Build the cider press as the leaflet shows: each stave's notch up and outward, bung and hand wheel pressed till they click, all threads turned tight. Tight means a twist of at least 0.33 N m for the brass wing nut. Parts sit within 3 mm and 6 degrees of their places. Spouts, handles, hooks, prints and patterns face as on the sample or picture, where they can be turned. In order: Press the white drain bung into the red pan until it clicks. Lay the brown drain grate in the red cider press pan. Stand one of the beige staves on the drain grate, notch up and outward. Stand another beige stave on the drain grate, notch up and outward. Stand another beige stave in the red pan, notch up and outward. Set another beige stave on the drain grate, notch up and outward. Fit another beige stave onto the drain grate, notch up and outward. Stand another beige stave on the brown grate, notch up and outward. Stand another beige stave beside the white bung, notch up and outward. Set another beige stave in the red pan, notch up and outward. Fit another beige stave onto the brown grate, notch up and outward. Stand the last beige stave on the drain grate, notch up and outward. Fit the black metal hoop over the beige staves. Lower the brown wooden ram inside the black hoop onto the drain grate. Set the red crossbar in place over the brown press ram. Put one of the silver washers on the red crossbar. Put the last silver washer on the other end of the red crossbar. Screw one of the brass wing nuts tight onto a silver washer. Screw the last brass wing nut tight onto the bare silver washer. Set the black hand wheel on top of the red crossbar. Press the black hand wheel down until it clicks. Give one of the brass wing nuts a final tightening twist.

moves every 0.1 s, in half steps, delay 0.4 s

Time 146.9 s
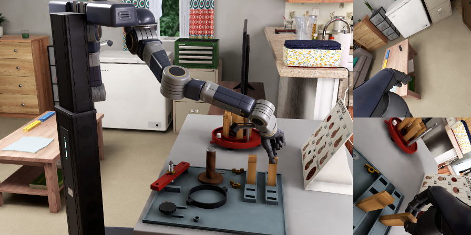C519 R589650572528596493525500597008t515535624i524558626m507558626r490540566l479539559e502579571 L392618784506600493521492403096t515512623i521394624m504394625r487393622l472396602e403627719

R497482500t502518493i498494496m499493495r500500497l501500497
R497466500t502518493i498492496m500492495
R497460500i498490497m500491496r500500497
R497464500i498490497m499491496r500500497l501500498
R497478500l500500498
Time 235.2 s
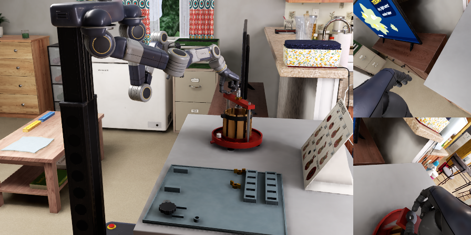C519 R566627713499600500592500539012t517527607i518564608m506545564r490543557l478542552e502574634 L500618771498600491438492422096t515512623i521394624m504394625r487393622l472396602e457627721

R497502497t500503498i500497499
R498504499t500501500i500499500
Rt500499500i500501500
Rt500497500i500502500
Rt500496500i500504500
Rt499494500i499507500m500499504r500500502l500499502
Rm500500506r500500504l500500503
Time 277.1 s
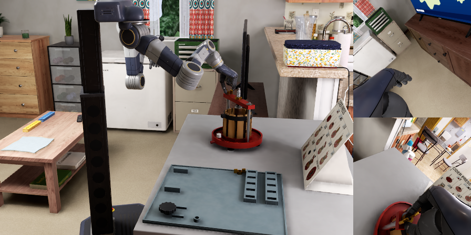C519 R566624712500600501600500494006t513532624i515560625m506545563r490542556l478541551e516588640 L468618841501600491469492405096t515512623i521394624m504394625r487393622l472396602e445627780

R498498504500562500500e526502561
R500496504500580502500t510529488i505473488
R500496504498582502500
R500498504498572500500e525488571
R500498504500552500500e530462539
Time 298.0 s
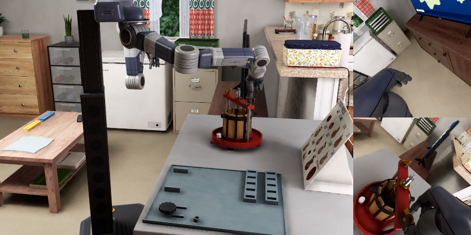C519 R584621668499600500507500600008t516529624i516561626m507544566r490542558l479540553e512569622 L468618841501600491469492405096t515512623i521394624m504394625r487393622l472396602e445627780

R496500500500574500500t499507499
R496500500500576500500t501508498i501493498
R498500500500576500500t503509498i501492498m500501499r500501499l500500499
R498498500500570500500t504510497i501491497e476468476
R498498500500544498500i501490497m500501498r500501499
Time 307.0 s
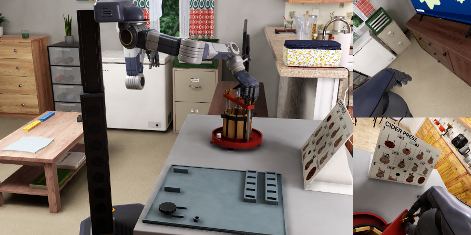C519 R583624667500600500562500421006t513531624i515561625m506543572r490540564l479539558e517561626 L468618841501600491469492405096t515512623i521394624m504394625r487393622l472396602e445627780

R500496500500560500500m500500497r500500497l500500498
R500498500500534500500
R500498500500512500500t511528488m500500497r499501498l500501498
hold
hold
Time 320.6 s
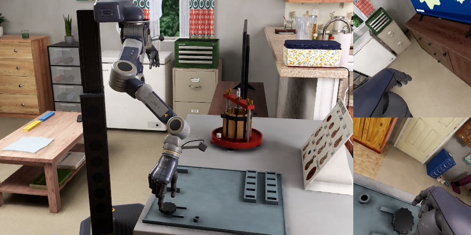C519 R496667532500600500454500411044t515507625i515587626m506543574r490540566l479539559e455580602 L468618841501600491469492405096t515512623i521394624m504394625r487393622l472396602e445627780

R500498504
R502498504
hold
R500498502
hold
hold
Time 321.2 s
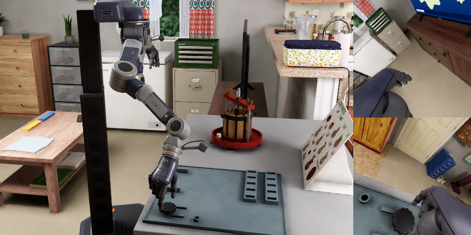C519 R496668532500600500454500411044t515506625i515587626m506543574r490540566l479539559e455581602 L468618841501600491469492405096t515512623i521394624m504394625r487393622l472396602e445627780

R500508502
R500518502
R500520502
R498518502t500502500i500497500
R498514502i500496500
R498508502i500496500
Rt500502500i500496500
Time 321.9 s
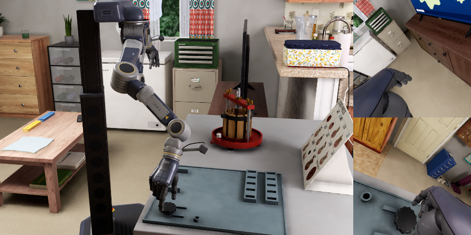C519 R496670532500600500454500411044t515506625i515587626m506543574r490540566l479539559e456582603 L468618841501600491469492405096t515512623i521394624m504394625r487393622l472396602e445627780

Ri500496500
Ri500495500
Rt500502500i500495500
Ri500495500
Rt500502500i500494500
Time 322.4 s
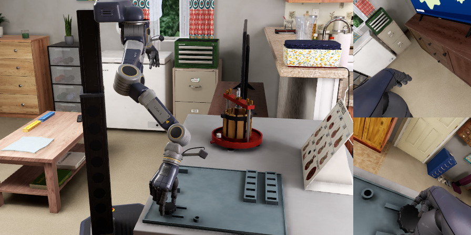C519 R496673532500600500454500411040t515508625i515583626m506543574r490540566l479539559e458584604 L468618841501600491469492405096t515512623i521394624m504394625r487393622l472396602e445627780

Rt500503500i500499500
Rt501508499i501492498m500500499r500500499
Rt501518498i502482496m500500497r500500497l500500497
Rt502526495i503474493
Rm500500497r500500497l501500497
Rt501527495i503474493m500500497r500500497l501501498
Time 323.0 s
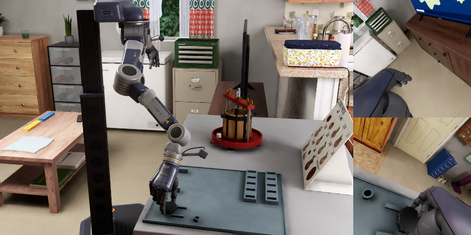C519 R496673532500600500454500411035t515510625i515576626m506543574r490540566l479539559e458584604 L468618841501600491469492405096t515512623i521394624m504394625r487393622l472396602e445627780

Ri503473493m500500497l501501498
R498496502m500500497r500500497l500500498
R498482502m500500497l500500498
R498466502m500500497r500501497l500500498
R498460502e485474489
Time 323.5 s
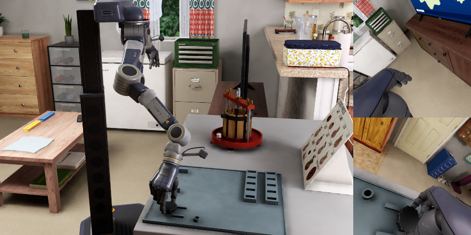C519 R496673532500600500454500411032t515512624i515575625m506543570r490540562l479540556e458584604 L468618841501600491469492405096t515512623i521394624m504394625r487393622l472396602e445627780

R498466502m500501497r500501498l500501498
R498478502
Rr500501498
hold
hold
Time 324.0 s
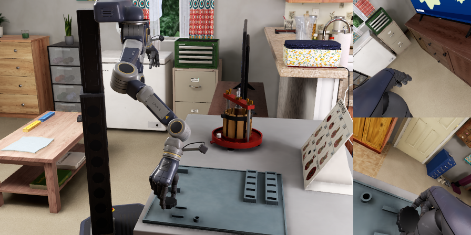C519 R496668532500600500454500411032t515512624i514574625m506543565r490541558l479540553e455581603 L468618841501600491469492405096t515512623i521394624m504394625r487393622l472396602e445627780

R500478504500498500500m500501499r499501499l500501500
R505456513500496500500
R515438534500490500500
R527432557500484500500e465452489
R535436574500480500500e475418484
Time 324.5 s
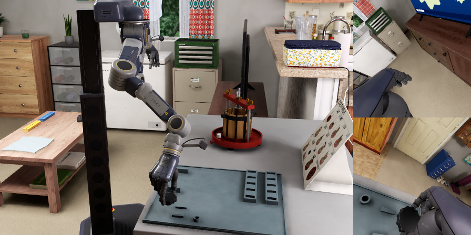C519 R496665532500600500454500411032t515512624i514574625m506544563r490542556l478541551e454579602 L468618841501600491469492405096t515512623i521394624m504394625r487393622l472396602e445627780

R538446584502478500500e494410483
R540454590502476500500e499428490
R544460592502474500500e503446494
R544464592502474500500e506464497
R546464593502474500500e510474497
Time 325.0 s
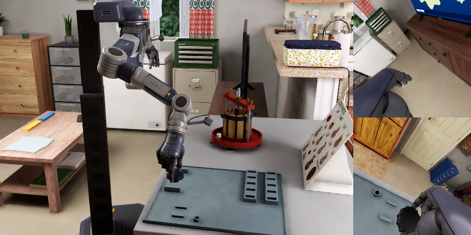C519 R503649545500600499467499406033t515512624i514574625m506545562r490543556l478542551e446567599 L468618841501600491469492405096t515512623i521394624m504394625r487393622l472396602e445627780

R546464593500474500500e512478497
R543464594500474500500e518480498
R544464592502474500500e526484498
R546466593502472500500e530484497 Le500500500
R544466592500474500500e538486498
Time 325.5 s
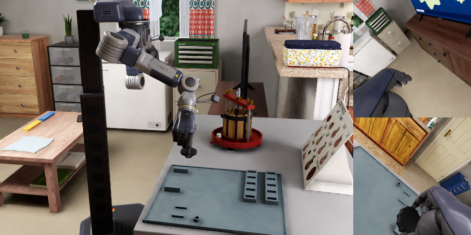C519 R515639570500600500490500400033t515512624i514574625m506545562r490543556l478542551e447553598 L468618841501600491469492405096t515512623i521394624m504394625r487393622l472396602e445627780

R544464592500474498500e540484498
R544466592502474498500e546488500
R544464592502474500500e556488503
R544466592500474500500e558490503
R544464592500474500500e564490508
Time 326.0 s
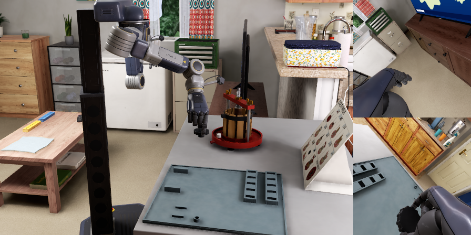C519 R528630595500600500515500401033t515512624i514574625m506545562r490543556l478542551e455548597 L468618841501600491469492405096t515512623i521394624m504394625r487393622l472396602e445627780

R544466592502474500500e567492512
R544466590500474500500t500527495e569492515
R544464590500474500500e571490519
R544464592500474500500e574490525
R544464592500474500500e572488529
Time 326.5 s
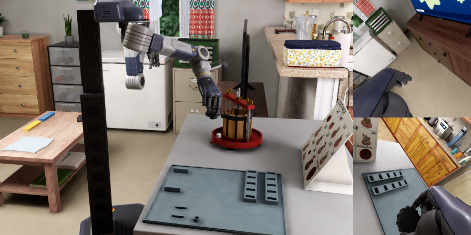C519 R539621618500600500537500407033t515512624i514574625m506545562r490543556l478542551e470545598 L468618841501600491469492405096t515512623i521394624m504394625r487393622l472396602e445627780

R544466592502474500500e569492533
R544464592502474500500e567490536
R544464590500474498500e566488542
R542466590500474498500e564488548
R544468592500472500500e560492548
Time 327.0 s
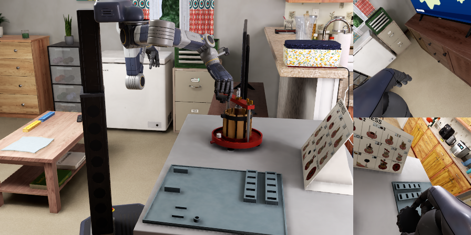C519 R553611645499600500560500420033t513512624i514574625m506545562r490543556l478542551e490543604 L468618841501600491469492405096t515512623i521394624m504394625r487393622l472396602e445627780

R544472592500472500500e559494556
R544478592500474498500e557496560
R542492588502476498500e551504557
R537508580502478500500e543514550
R523524550500484500500e529518535
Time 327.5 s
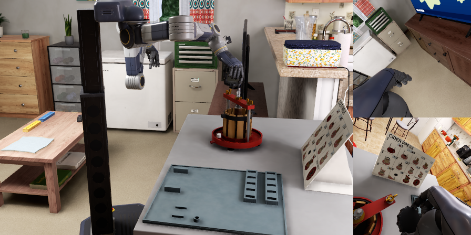C519 R566602670499600500579500438033t513512624i514574625m506545562r490543556l478542551e508540616 L468618841501600491469492405096t515512623i521394624m504394625r487393622l472396602e445627780

R510530523500492498500e514516517
R500518504
R496504500
R496500498
hold
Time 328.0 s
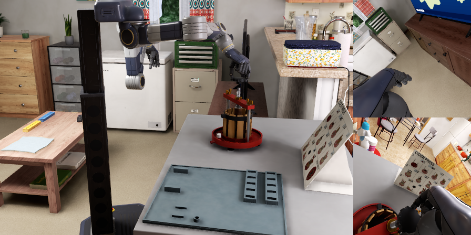C519 R575603689499600500589501453033t513512624i514574625m506545562r490543556l478542551e520541630 L468618841501600491469492405096t515512623i521394624m504394625r487393622l472396602e445627780

hold
Rt503527495
hold
R496498498
hold
hold
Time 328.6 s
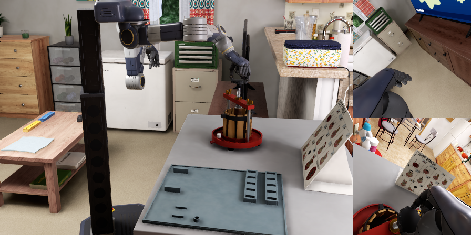C519 R575606690500600500589500454033t513512624i514574625m506545562r490543556l478542551e521542630 L468618841501600491469492405096t515512623i521394624m504394625r487393622l472396602e445627780

hold
R498502500
R498506500
R496510500
R496512500
R498514500
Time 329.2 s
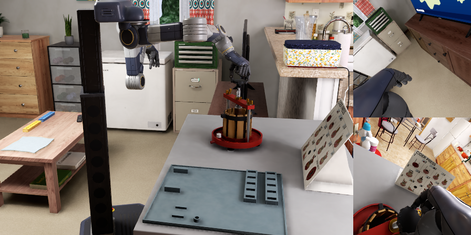C519 R575606690500600500589500454033t514512624i514574625m506545562r490543556l478542551e520542630 L468618841501600491469492405096t515512623i521394624m504394625r487393622l472396602e445627780

R498512500
R498508500
hold
hold
hold
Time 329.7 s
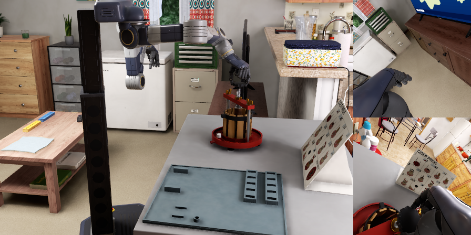C519 R575609690500600500589500454033t514512624i514574625m506545562r490543556l478542551e521544630 L468618841501600491469492405096t515512623i521394624m504394625r487393622l472396602e445627780

hold
hold
R498500500t501520497i503480496
R498502500t500507499i501493499
Rt500499500i500501500
R498500500t500498500i500502500
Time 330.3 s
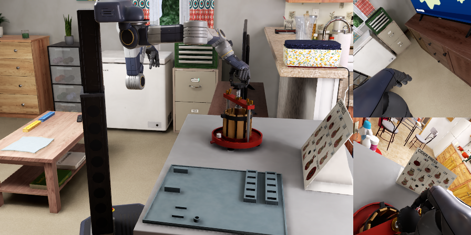C519 R575610690500600500589500454033t514512624i514574625m506545562r490543556l478542551e521545630 L468618841501600491469492405096t515512623i521394624m504394625r487393622l472396602e445627780

Rt500497500i500503500
R496490500t500496500i500504500
R498482500t500495500i500509500m500499505r500500503l501498503
R502476498t500499500i500507500m500499506r500499504l500499503
R507474495t501501500m500500506r500498507l500499504
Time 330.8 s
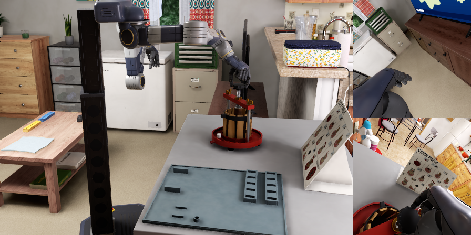C519 R575610690500600500589500454037t514510624i514577625m506545562r490543556l478542551e521545630 L468618841501600491469492405096t515512623i521394624m504394625r487393622l472396602e445627780

R521480486m500500506r500500504l500499502e498486500
R536488479t501502500m500500505r500501504l501498504
R532500481t500501500i501500500m500499505r500500502
R519510488r500500502l501499503
R509516493
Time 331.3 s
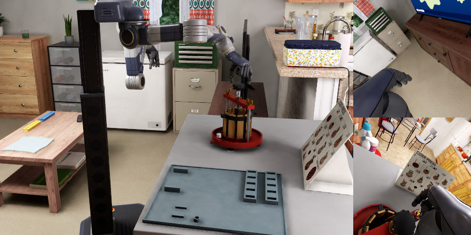C519 R577606689500600500589500454043t515507624i514585625m506545568r490541561l478541555e521544630 L468618841501600491469492405096t515512623i521394624m504394625r487393622l472396602e445627780

R502520498r500499501l500500501
R498520500
R494528499r500499501
R496530500t501502500
Rt501502501
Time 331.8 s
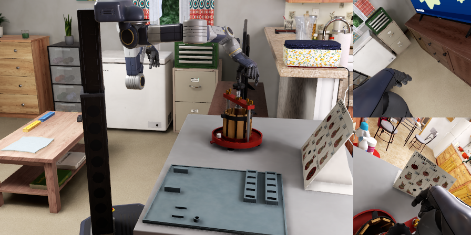C519 R583607686500600500589500454042t515507624i515585625m506544574r490542565l479539559e520544630 L468618841501600491469492405096t515512623i521394624m504394625r487393622l472396602e445627780

hold
hold
R496514498t502503501
R494502497
R496488500t502503501e500486502
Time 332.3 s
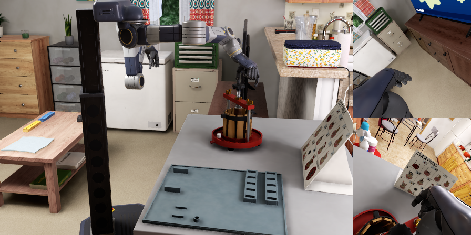C519 R583608686499600502589502454043t514507624i515585625m506544574r490540566l478539559e521545630 L468618841501600491469492405096t515512623i521394624m504394625r487393622l472396602e445627779

R494476501496500496500e500478504
R479470508t500501500
R467472513t499499499
R475484510t499498499
R492494503
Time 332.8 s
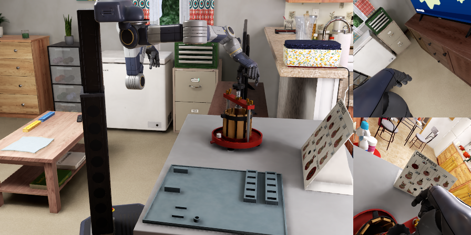C519 R584606686499600501589501454040t516509625i515585625m506544574r490540566l478539559e520544630 L468618841501600491469492405096t515512623i521394624m504394625r487393622l472396602e445627780

hold
hold
R498492502500492500500
R493484505500484500500t500502500i500498500
R491484507500476500500i500499500
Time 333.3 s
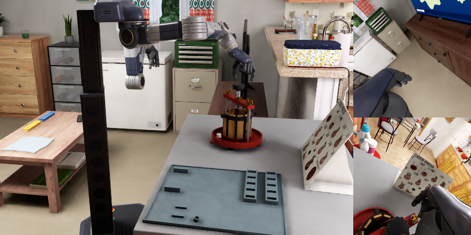C519 R579602688500600500589500454041t515508624i515585625m506544574r490540566l478539559e520541630 L468618841501600491469492405096t515512623i521394624m504394625r487393622l472396602e445627780

R491490511500468500500i500499500
R491496513500464500500t500506500i500495500m500500499e484498478
R491500513500462500500t500502500i500498500m501500500e486500483
R491502513500462500500t500507500i500492500m500500499e484506478
R491502513502464500500t500499500i500499500m500500501e484510478
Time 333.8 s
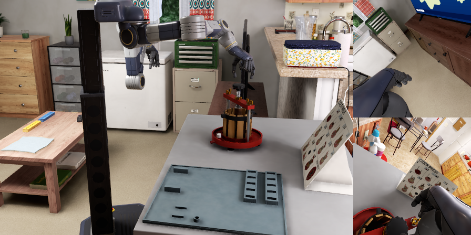C519 R578599689500600500595500467039t515510624i515584625m506544574r490540566l478539559e518540628 L468618841501600491469492405096t515512623i521394624m504394625r487393622l472396602e445627780

R491504515502464498500t500499500i500501500e487510485
R489504515500462498500t500499500i500502500
R489504513500462500500
R491504513500464500500
R491504513500464500500t500506500i500494500m500500499
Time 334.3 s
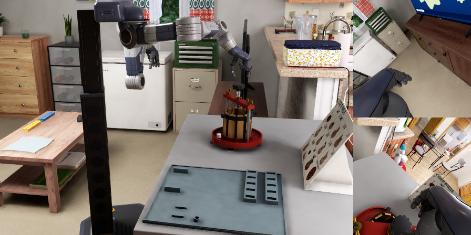C519 R577600693500600500600500499031t515515624i515578625m506544574r490540566l478539559e514541622 L468618841501600491469492405096t515512623i521394624m504394625r487393622l472396602e445627780

R491502513500462500500t500503500i500498500
R491504513500462500500t500508499i500492499r500500499e495512493
R491504515500462500500t500499500i500499500r500500501e498512498
R489504515500462500500t500499500i500501500e498518498 Le500500500
R491504515502464500500t500499501i500502501m500500501r500500501e498522496
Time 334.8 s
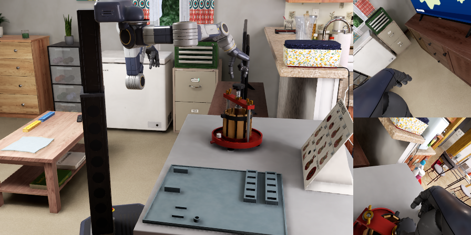C519 R574601697500600500593500537029t515516624i515577625m506544574r490540566l478539559e511545619 L468618841501600491469492405096t515512623i521394624m504394625r487393622l472396602e445627780

R491504513502464500500
R491504513500462500500t500501500
R489504515500462500500t500501500i500498500
R491504515500462500500t500502500
R491504515500462500500t500506499i500494499m500500499r500500499
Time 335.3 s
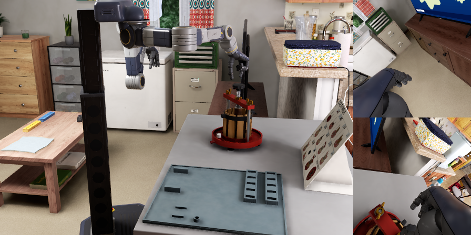C519 R573602701500600500577500564028t515517624i515576625m506544574r490540566l478539559e510549617 L468618841501600491469492405096t515512623i521394624m504394625r487393622l472396602e445627780

R489504513500462500500t500503500i500497500
R489504513500462500500t500505499i500494499e514516517
R491504515500462498500t500499500i499500500e516512520
R491504515498462498500t500500501m500500501
R491504515500464500500t500498500i500501500r500500501
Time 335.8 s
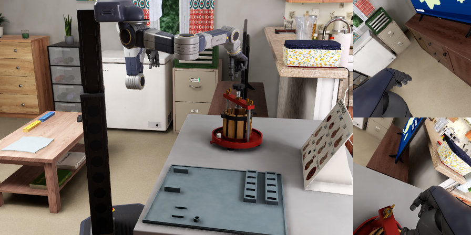C519 R570604705500600500546500589021t515522624i515572625m506544574r490540566l478539559e512557619 L468618841501600491469492405096t515512623i521394624m504394625r487393622l472396602e445627780

R491504513500464500500t500504499i500495499m500500499r500500499
R491508513500462500500t500502500i500498500m499500500r500500501
R491512513500462500500t500507499i500494499m500500499r500500499
R491518511500464500500t500501501i500500501m500500501r500500501e519510530
R491526511500464500500t500504499i500495499m500501500r500500499e517510530
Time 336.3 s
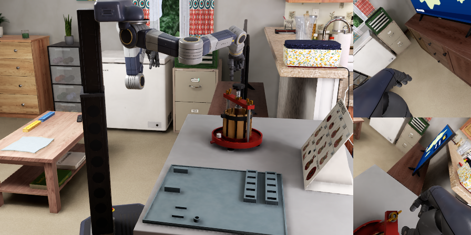C519 R568605709500600500513500599020t515522624i515571625m506543574r490540566l478539559e516561625 L468618841501600491469492405096t515512623i521394624m504394625r487393622l472396602e445627779

R493534509500466500500t500498501i500502501m500500501r500500501e517514532
R495536506498476500500
R496530502498484500500
R496518500t500499500i500501500
hold
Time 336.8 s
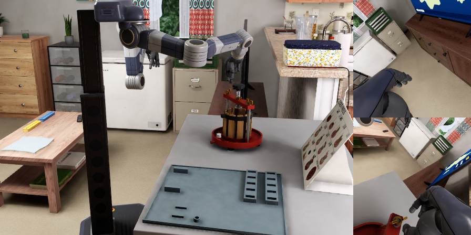C519 R566611712500600501478499597012t515528624i515566625m506544574r490540566l478539559e521565632 L468618841501600491469492405096t515512623i521394624m504394625r487393622l472396602e445627779

hold
hold
R498514500
R498528502
R498532500
R498528500
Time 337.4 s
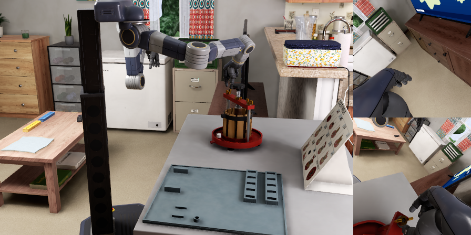C519 R566616713500600500468500595016t515525624i515569626m506543574r490540566l478539559e523568636 L468618841501600491469492405096t515512623i521394624m504394625r487393622l472396602e445627780

R498516500
hold
hold
hold
R498500500502514500500t500505500i500494500e493498487
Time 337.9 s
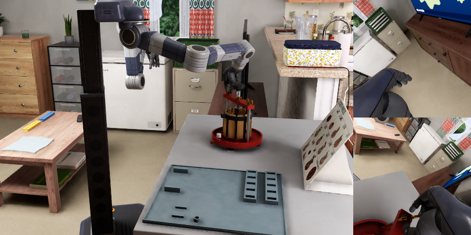C519 R566623713500600500468500595016t515525624i515569626m506543574r490540566l478539559e522571637 L468618841501600491469492405096t515512623i521394624m504394625r487393622l472396602e445627780

R498500498502528500500
R496498498500522498500t500505500i500494500
R496498500500512498500t500504500i500494500
R498500500500524500500t500502500i500498500
R498500500500544500500t501510497i502488496m500500499r500500498
R496500498500566500500t503521492i504478491m500500497r500500497l501501498e476486460
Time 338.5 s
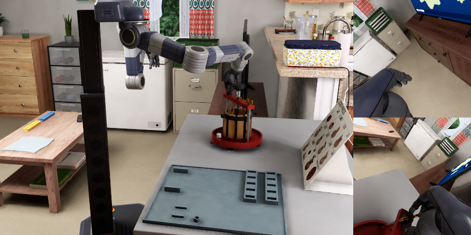C519 R566623713500600500478500598011t515528624i515565626m506543574r490540566l478539559e521571634 L468618841501600491469492405096t515512623i521394624m504394625r487393622l472396602e445627780

R496498498500578500500t504529488i505471487l501501497
R498498498500580500500m500500497r500500497
R498498498500578500500t509528489i504472487m500500497r500500497l501501498e489490485
R500498498500570500500t513529489i504472487m500500497r500500497l501501498
R502498496500562498500t517529489i503472487m500500497r500500497l500500498
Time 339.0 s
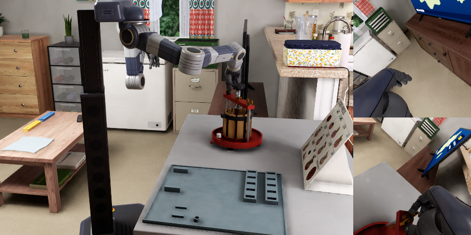C519 R566624713500600500512500599006t513531624i516561625m506543573r490540565l478539559e516571627 L468618841501600491469492405096t515512623i521394624m504394625r487393622l472396602e445627780

R505496492498544498500t523529489i503472487m500500497r500500497l500500498
R505496490498524500500t529529489m500500497l500500498
Rt520526492i502474487m500500497r500501497l500501498
hold
R503498490498506500500t518524493i501475488m500501498
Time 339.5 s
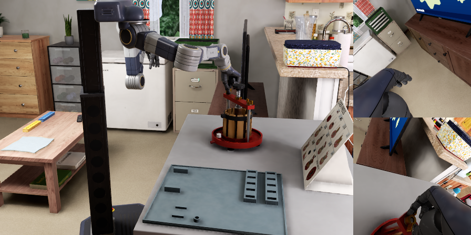C519 R565624714500600501570500572001t497535621i518558625m506543568r490540561l479540555e514568623 L468618841501600491469492405096t515512623i521394624m504394625r487393622l472396602e445627780

R503498490498484500500t509510498i500489496m500501500r500500501
R503498490498454500500t500499500i501500500m500500501r500499501l500499501
R503498490500440500500t499498500i500501500
R503498492500438500500t498497499i500501499
R500496496500448500500t499495500i500501499
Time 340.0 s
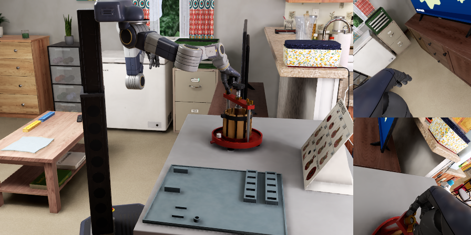C519 R565624714500600501575500566000t497536620i519556625m506544564r490541557l478541552e514568624 L468618842501600491469491405096t515512623i521394624m504394625r487393622l472396602e445627780

R500494498500462500500t506489502i499508499m500500503r500500502l501500502
R498494498500478500500t511490503i497510499m500500506r500500504l501499504
Rt513492503i495511500m500500506r500499504
Rt511497502i497505500m500500505r500500502l500499504
Rt507499501i498500500m500500503r500500502l500500503
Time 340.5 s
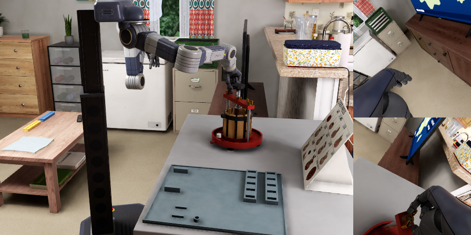C519 R566623713500600500536500593005t497533620i520562626m506544565r490540558l478540553e514569624 L468618841501600491469492405096t515512623i521394624m504394625r487393622l472396602e445627780

Rm500500502r500500502
R498486500t502500500r500500502
R498466500t502497500i500502500m500500501r500500502
R487450487t501496500i500503500e496468484
R471444467t501497500r500501501
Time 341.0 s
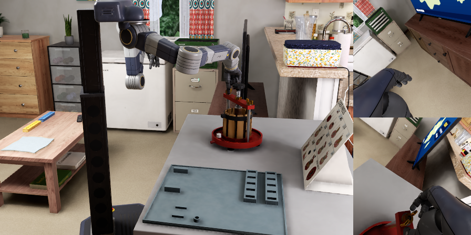C519 R566623713500600500527500596020t512523624i515572625m506543573r490540563l479539558e515570625 L468618841501600491469492405096t515512623i521394624m504394625r487393622l472396602e445627780

R455464446t500492500i500508500
R440496428t500498500i500502500
R435514420t500491500i500509500e419516438
R435518420t500499500i500501500e413514444
R437518424t500491500i500509500e414512454
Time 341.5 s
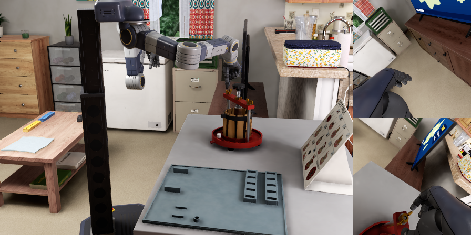C519 R563614710500600500527500596024t515519624i515574625m506543574r490540566l479539559e513565621 L468618841501600491469492405096t515512623i521394624m504394625r487393622l472396602e445627780

R440516428t500496500i500501500
R451512443t500491500i500508500
R467508463t500490500i500510500
R482504480
hold
